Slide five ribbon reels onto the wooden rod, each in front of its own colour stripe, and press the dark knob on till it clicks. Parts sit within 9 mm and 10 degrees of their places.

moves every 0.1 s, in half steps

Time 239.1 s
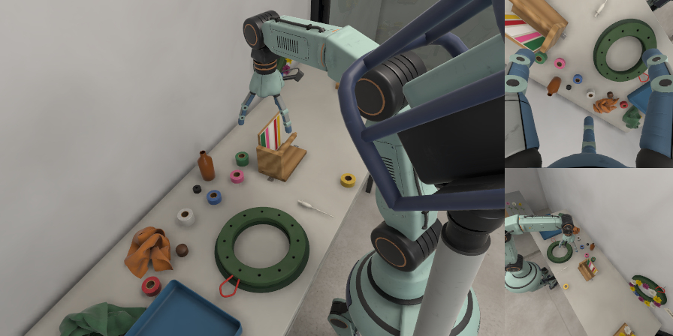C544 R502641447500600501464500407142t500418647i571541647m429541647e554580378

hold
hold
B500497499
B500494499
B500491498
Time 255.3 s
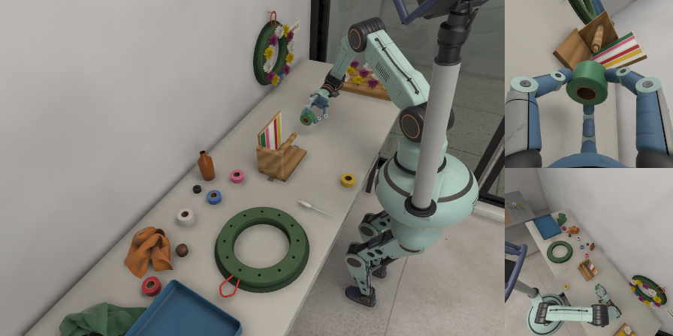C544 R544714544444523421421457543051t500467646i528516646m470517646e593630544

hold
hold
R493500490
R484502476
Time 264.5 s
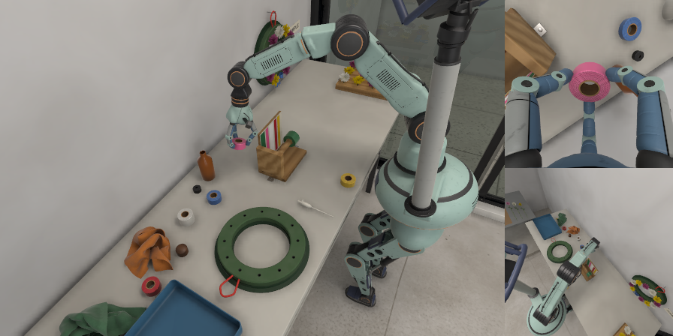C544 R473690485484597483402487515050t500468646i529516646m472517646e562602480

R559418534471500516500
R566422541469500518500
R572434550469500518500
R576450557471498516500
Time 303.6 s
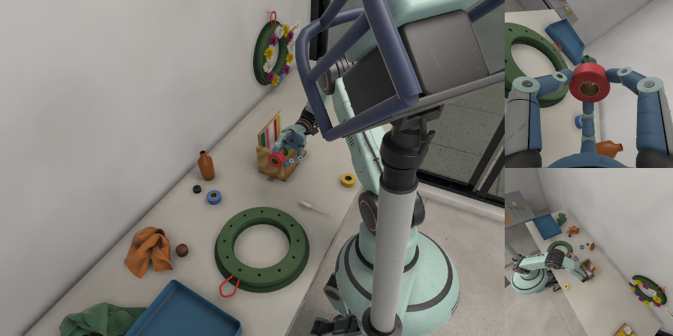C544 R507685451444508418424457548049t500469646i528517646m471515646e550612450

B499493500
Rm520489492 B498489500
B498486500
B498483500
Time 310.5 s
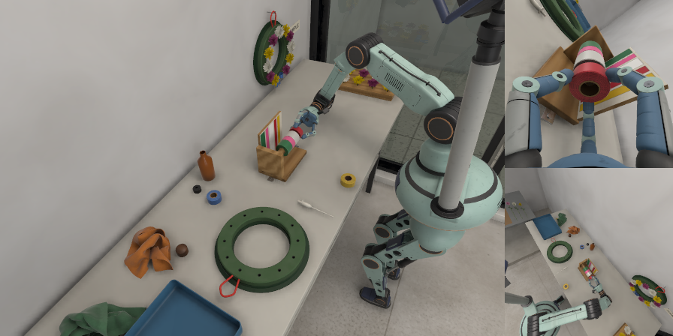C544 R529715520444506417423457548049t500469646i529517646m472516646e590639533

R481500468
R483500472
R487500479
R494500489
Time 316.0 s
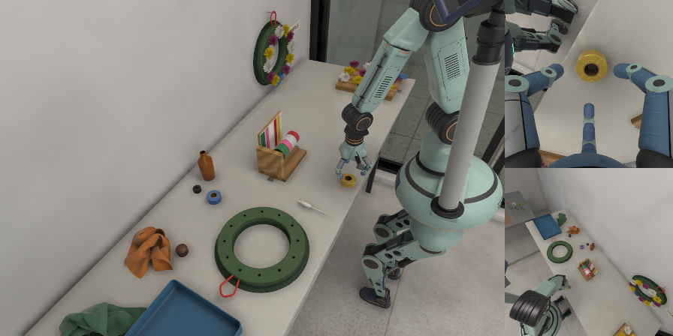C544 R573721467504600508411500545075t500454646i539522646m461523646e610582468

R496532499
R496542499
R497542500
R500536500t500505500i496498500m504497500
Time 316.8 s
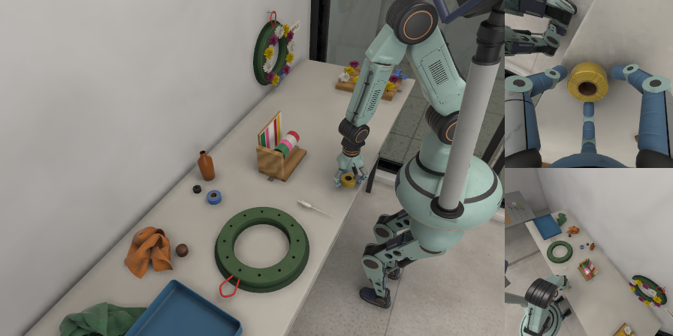C544 R572733467504600508411500546064t500461646i535520646m465520646e597589468

Rt500504500i496498500m504498500
Rt500504500i496498500m504498500
Rt500504500i496498500m504498500
Rt500504500i496498500m504498500
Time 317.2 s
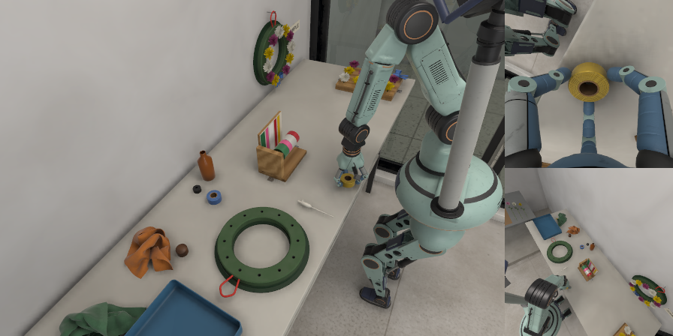C544 R572733467504600508411500545055t500465646i530518646m469518647e597588468

Rt500504500i496497500m504498500
Rt500499500i500499500m501500500
Rt500506499i492495498m508495498
Rt500512496i484491494m516491494
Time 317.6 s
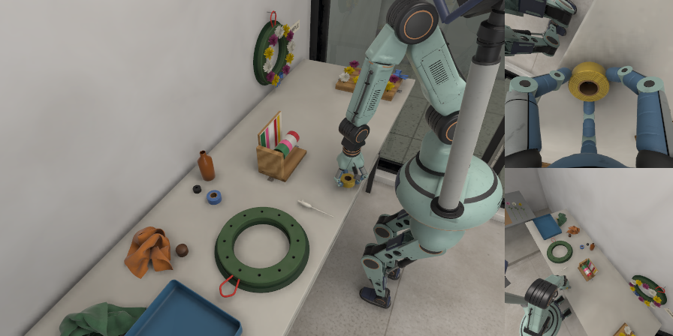C544 R572733467504600508411500545051t500466646i529517647m471517647e597588468

Rt500518494i479488491m521488491
R500488500
R500472500t500516495
R496448501499500501500
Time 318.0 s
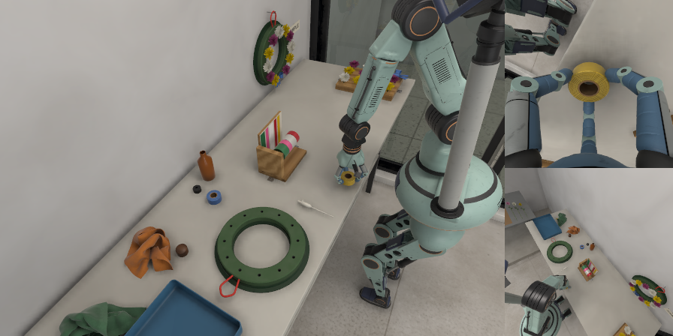C544 R572729467504600508411500545049t500468646i528516646m472516646e600587468

R492428503496500504500
R485418505490498510500
R479420505485498513500
R477430506483496514500
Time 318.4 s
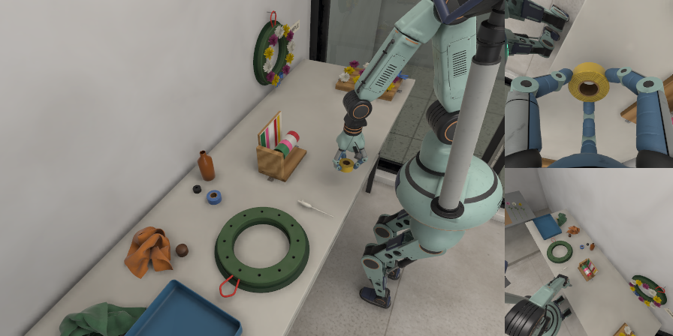C544 R568711467496600499410497544049t500468646i528516646m472516646e619579470

R477438506482496516500
R476440508481496517500
R478440509481494517500
R476438513479494519500
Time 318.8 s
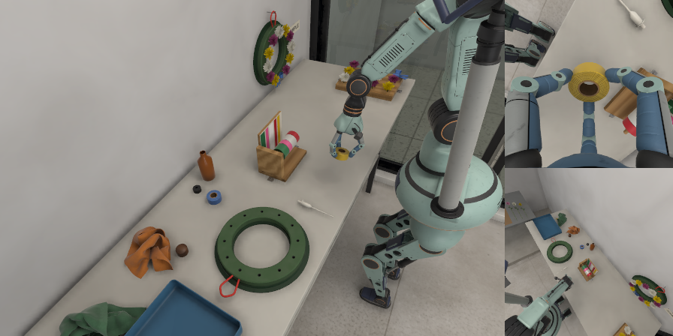C544 R563697469483597484410491542049t500468646i528516646m472516646e633576469

R472438517479496519500
R466434523478496520500
R464436532475494523500
R461444549474494525500
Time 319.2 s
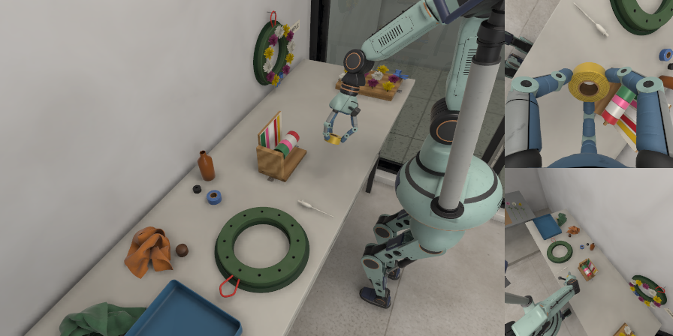C544 R555683475468589466410484541049t500468646i528516646m472516646e639575468

R462456563474494525500
R466480576475492523500
R469502584474492525500
R476522585474494525500
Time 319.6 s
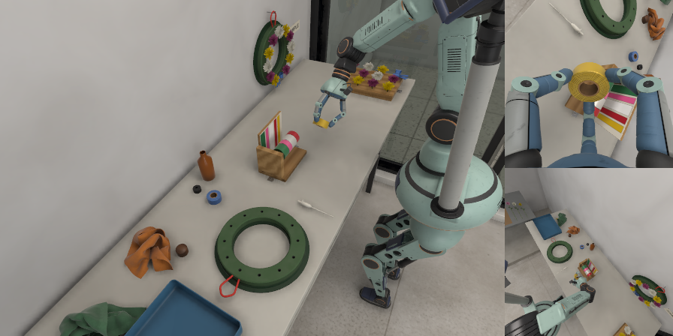C544 R547679491456573448412475540049t500468646i528516646m472516646e627578476

R485536585474496525500
R489544581474494525500
R489548578474494525500
R490552577475496523500
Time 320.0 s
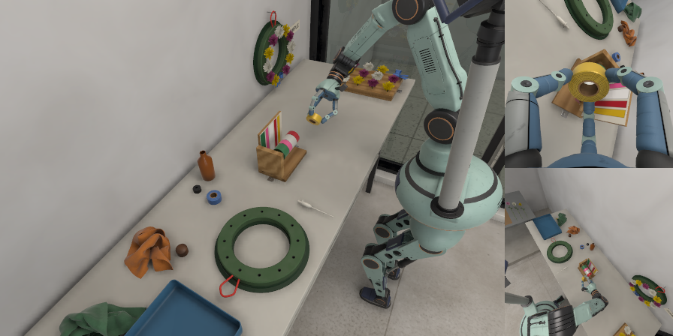C544 R545688509447551432415468542049t500468646i528516646m472516646e612589500

R491554575475496523500
R494558575474494525500
R494558572474494525500
R494560569474496525500
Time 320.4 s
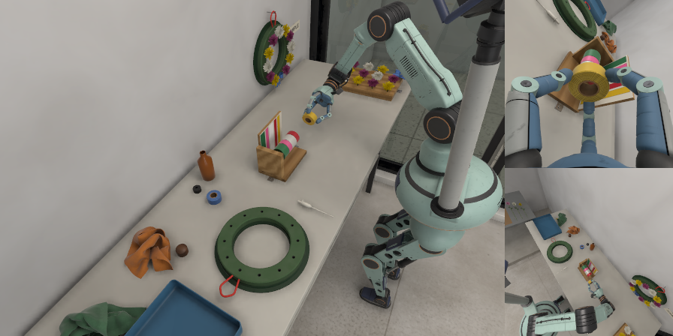C544 R543700525444526422419462545049t500468646i528516646m472516646e603611524

R493562568475496523500
R493562565481496517500
R495560559486498512500
R495544540493500507500
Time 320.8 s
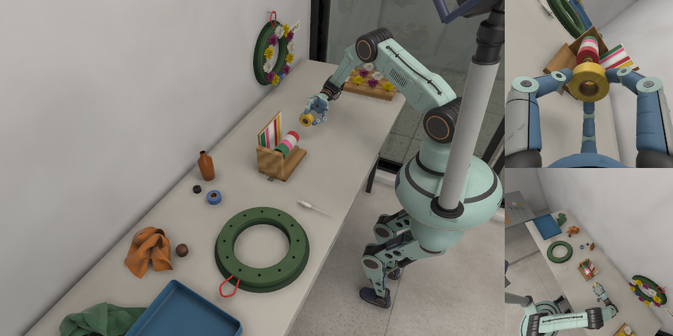C544 R542712539444509418423458548049t500468646i528516646m472516646e600638539

R495530520
R496514507
hold
hold
hold
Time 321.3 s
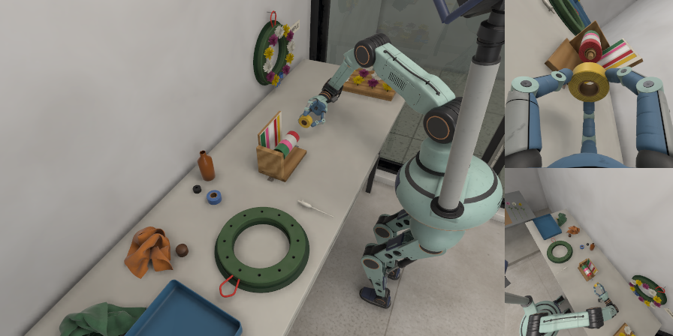C544 R541715540444508418423458549049t500468646i528516646m472516646e600643541

R494500492
R485500478
R472500459500498500500
R464500443500496500500
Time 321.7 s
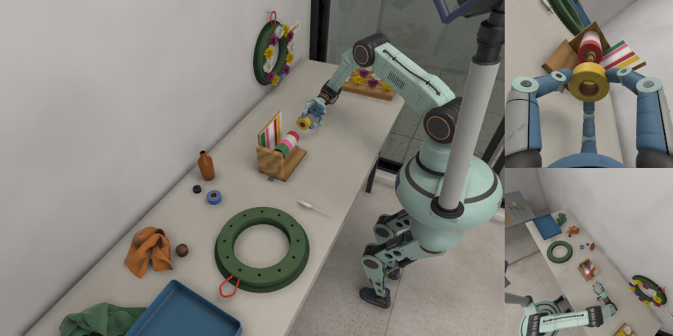C544 R538715536444508418423458548049t500468646i528516646m472516646e597642539

R461500437
R462498441500498500500
R471500452
R477500464
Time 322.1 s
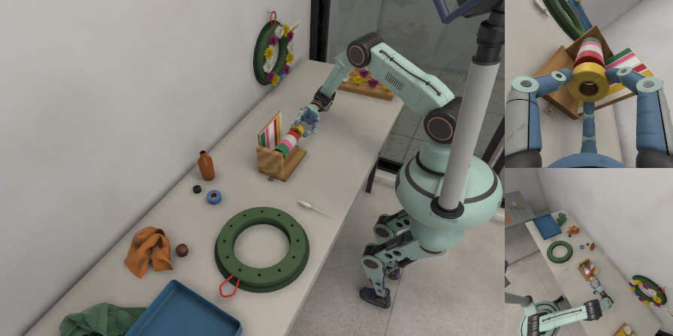C544 R530715523445508417422458547049t500468646i528516646m472516646e591639534

R480500469
R481500471m519488492
R484500473
R487500479
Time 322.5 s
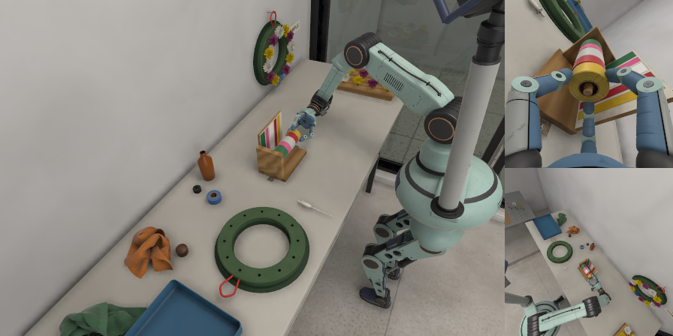C544 R526715516445508417422458547049t500468646i528516646m472516646e588637530

R493500490
hold
hold
Rt500508498i490494497m510494497
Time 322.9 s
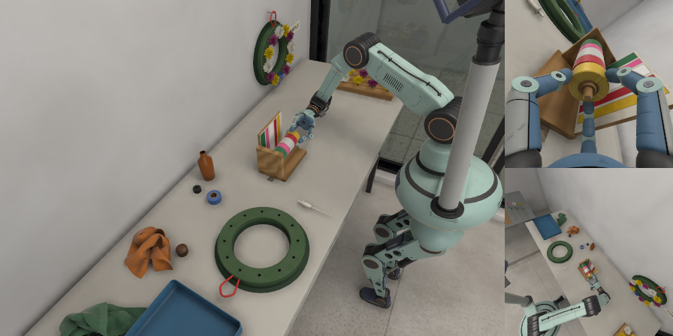C544 R525715515445508417422458547049t500467646i528516646m471516646e587637530

Rt500501500i499500500m501500500
Rt500498500i502501500m498501500
Rt500496500i504502500m497502500
R499500499t500493500i506503500m495503500
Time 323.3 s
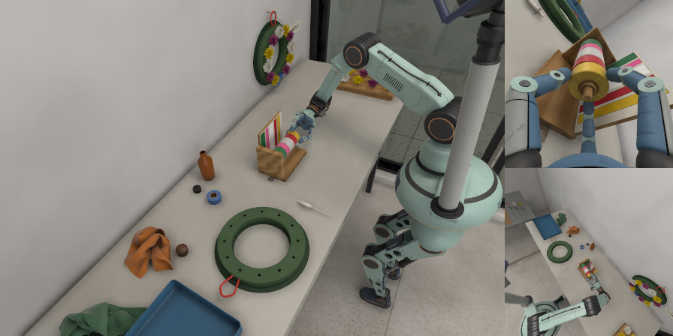C544 R525715515445508417422458547054t500465646i530517646m469517646e587637530

Rt500493500i506503500m495504500
Rt500496500i504502500m496503500
hold
R504500507
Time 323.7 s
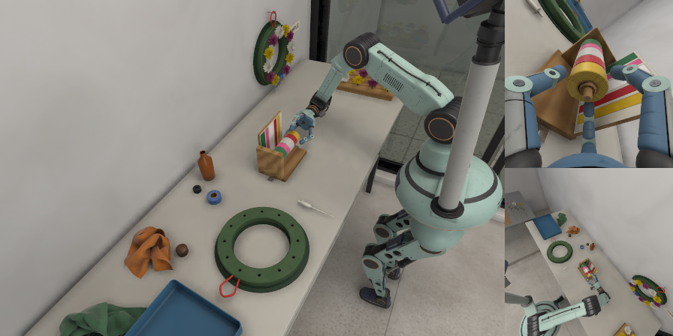C544 R525715515445508417422458547066t500459647i535520646m465520646e587637530

R512500517
R523494534t500502500i498499500m502499500
R536488555t500507498i491495498m509495498
R539464552508498497500t500502500i497498500m503498500
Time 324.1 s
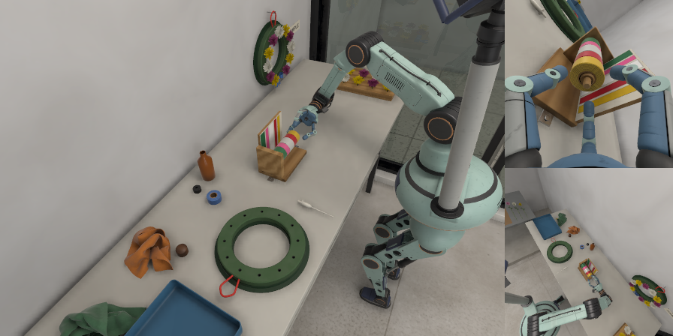C544 R530714522445508417422458547062t500461646i533519646m466520646e591637533

R530426526518494495500t500509499i489494498m510494498
R518402495527492492500t500499501i502502501m498501501
R505400474532492490500i503502501
R497404463534490488500
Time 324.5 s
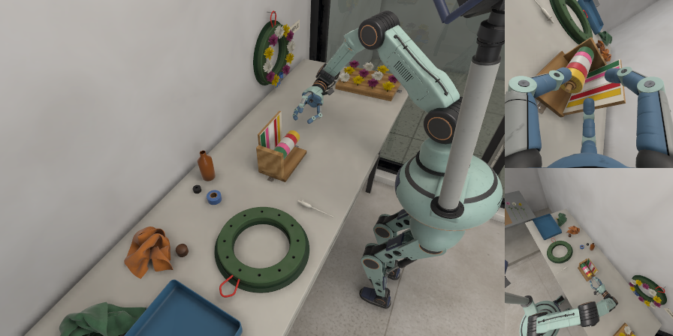C544 R534695523450527418418455535054t500464646i530517646m470517646e598616524

R491408458534490491500
R484414448534490491500
R475426440534490488500
R462440430535490489500
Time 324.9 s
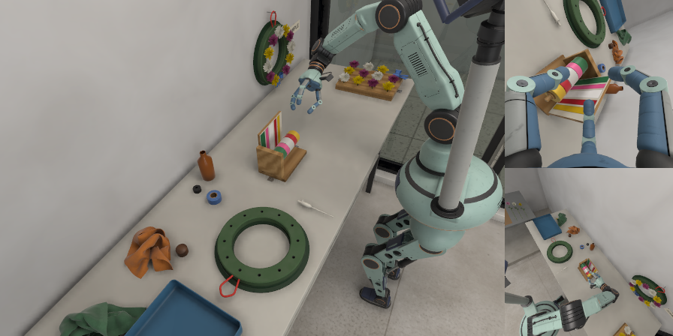C544 R531677512459552425412455517059t500463646i532519647m468519646e603596505

R452458423535490489500
R445482422534490491500
R439502422534490491500
R438518423535490489500
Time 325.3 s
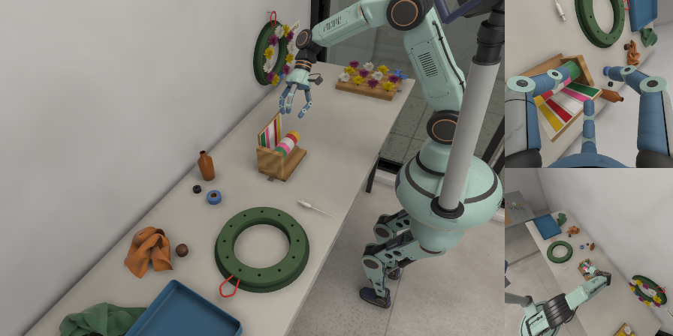C544 R519673495469573439408460498059t500463646i532519647m468519646e603589490

R438530426535492489500
R438538429534492491500
R438544435534492491500
R439550439535490489500
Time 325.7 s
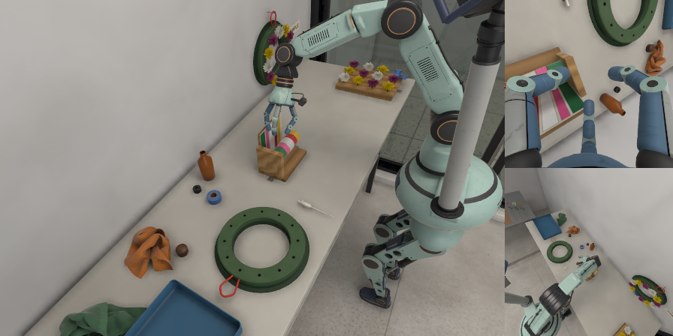C544 R506681480479589459406470482059t500463646i532519647m468519646e595592482

R439556439535490489500
R439560439534492491500
R442562442535492492500
R444564443537490491500
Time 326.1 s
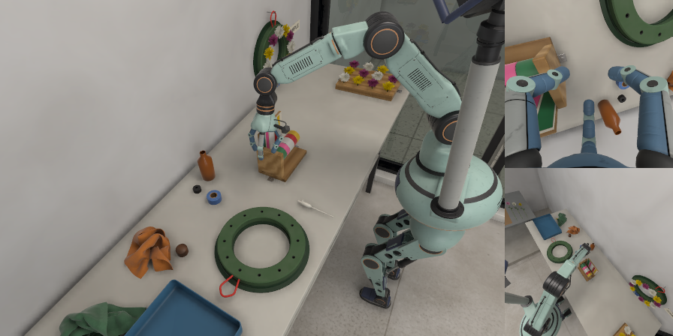C544 R493695468489598483406484469059t500463646i532519647m468519646e580602473

R442566444534490491500
R442566447530492492500
R448564453524496495500
R458552463514498497500
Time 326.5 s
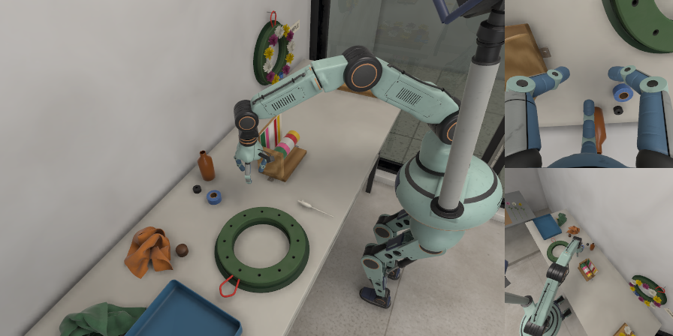C544 R481709457496600505407499462059t500463646i532519647m468519646e565619461

R473538474506498500500
R484520488
R494506497
hold
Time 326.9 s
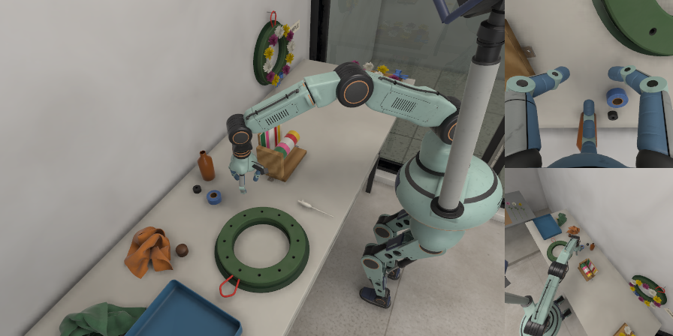C544 R476714453497600508408500461059t500463646i532519647m468519646e561627458

hold
hold
B500502500
B501506500
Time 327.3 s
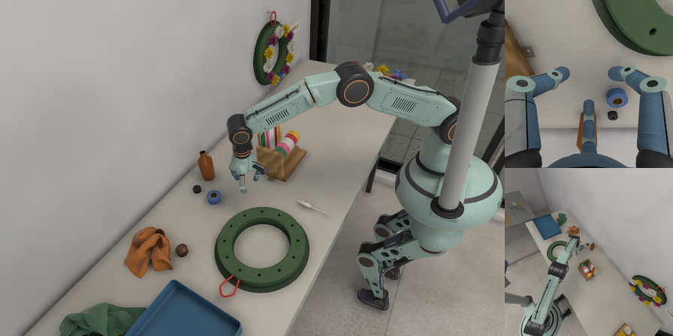C544 R476714453496600507408499461059t500463646i532519647m468519646e561627458

B503510500
B504514500
B504518500
B504521500
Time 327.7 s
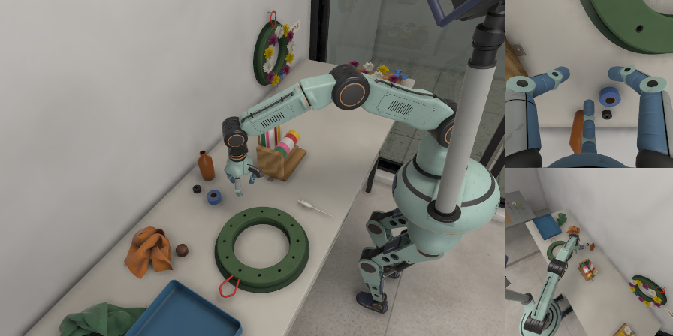C544 R472714449496600507408499461059t500463646i532519647m468519646e557627454

B505524500
B506527500
B507531500
B508533500
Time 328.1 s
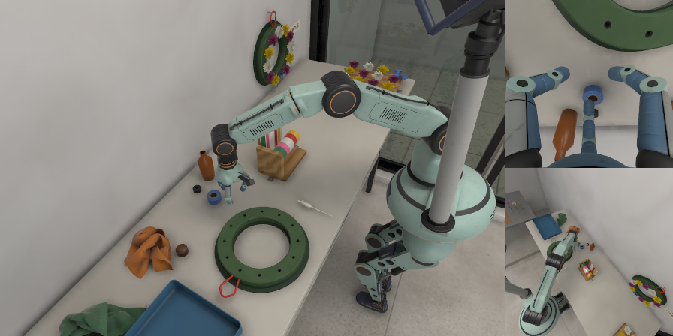C544 R464714440496600507408499461059t500463646i532519647m468519646e548627445

B508534500
B508535500
B509537500
B509537500
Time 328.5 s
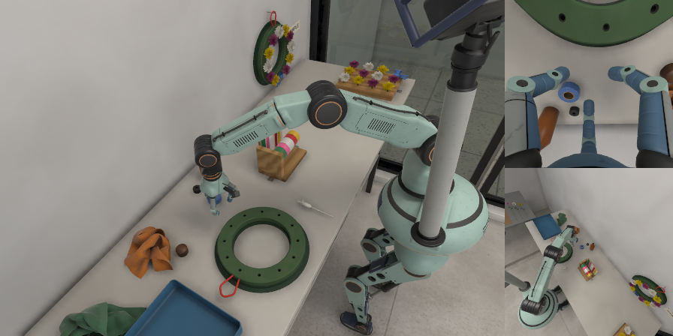C544 R452714429496600507408499461059t500463646i532519647m468519646e537627434

B509537500
B508537500
B508536500
B508536499
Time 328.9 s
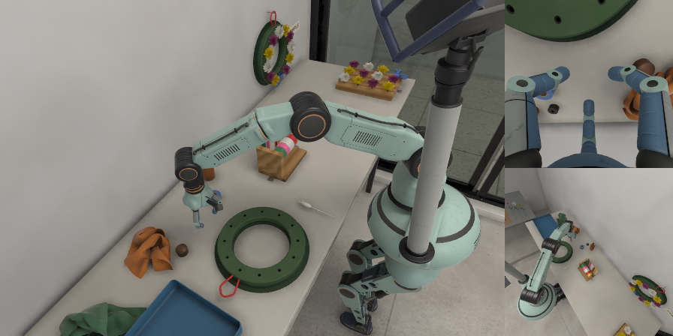C544 R441714417496600507408499461059t500463646i532519647m468519646e525627422

B508534499
B507531500
B507529500
B506527500
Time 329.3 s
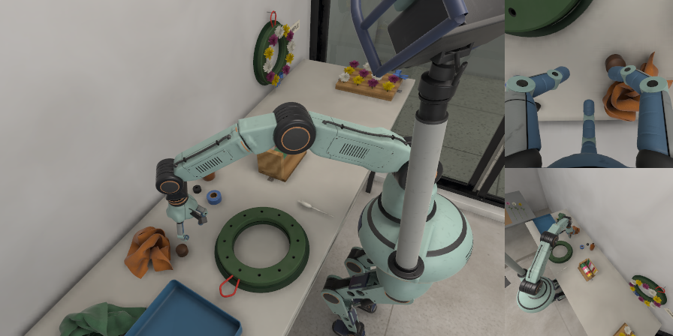C544 R430714406496600507408500461059t500463646i532519647m468519646e515627411

B505524500
B505520500
B504517500
B503513500
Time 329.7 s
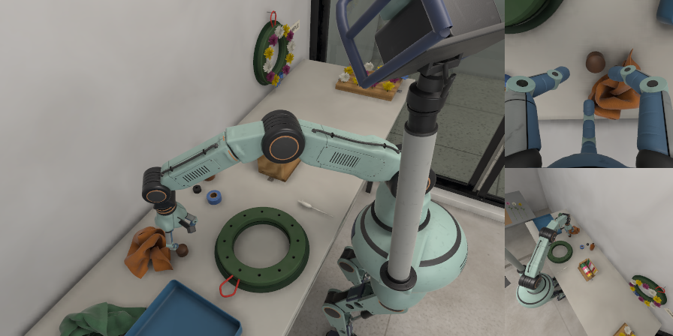C544 R423714400496600507408500461059t500463646i532519647m468519646e508627404

B502508500
B501504500
hold
hold
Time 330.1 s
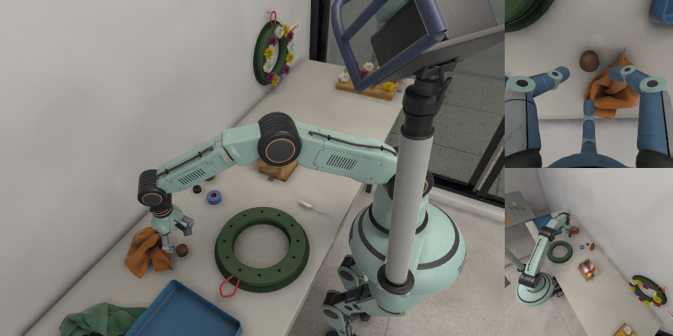C544 R422714398496600507408500461059t500463646i532519647m468519646e506627403

hold
hold
R500512500
R499526501
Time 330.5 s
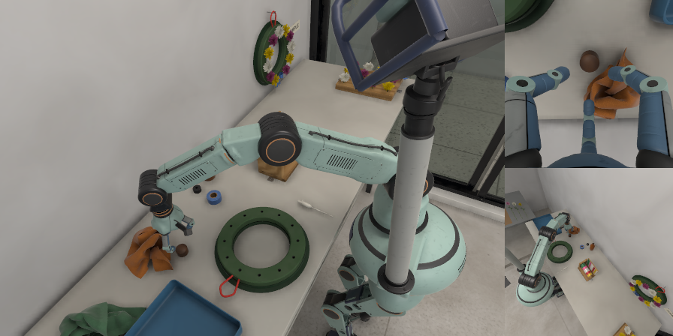C544 R422715398496600507408499461059t500463646i532519647m468519646e506627403

R499546501
R497562503
R499564501
R499552501t500505500i496497500m504498500
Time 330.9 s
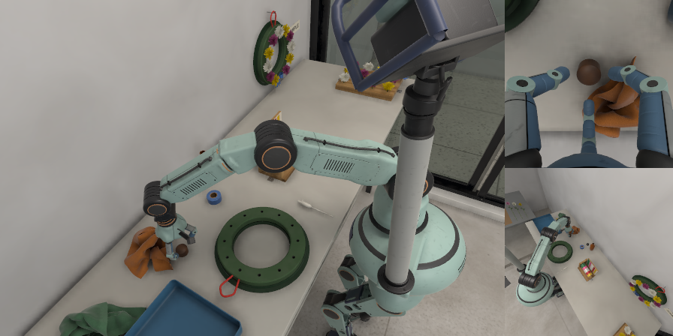C544 R421728398497600507408500461059t500463646i532519647m468519646e504633403

R500536500
R500524500m504498500
R500514500501500499500t500505500i496498500m504498500
Rt500505500i496498500m504498500
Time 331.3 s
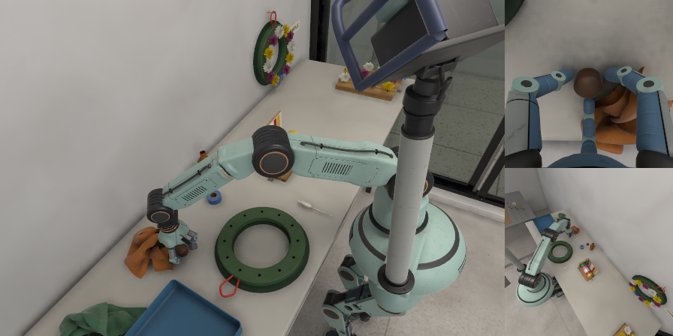C544 R421733398497600508408500461049t500468646i528516647m472516646e502636402

Ri496498500m504498500
Rt500505500i496498500m504498500
Rt500505500i496498500m504498500
Ri496498500m504498500
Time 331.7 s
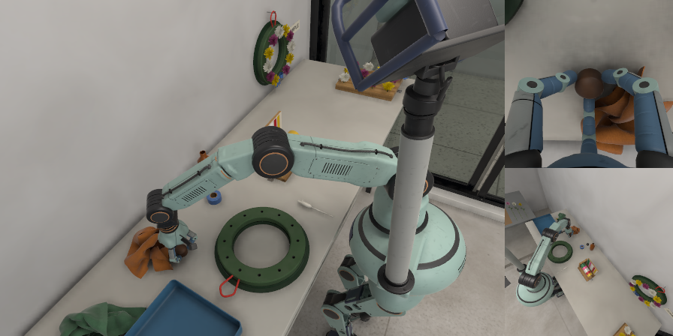C544 R421733398497600508408500461039t500474647i524514647m476514646e502637402

Rt500499500i496498500m501499500
Rt500512495i484491493m515490493
Rt500525487i470482481m530482481
Rt500535479i461477468m540477468
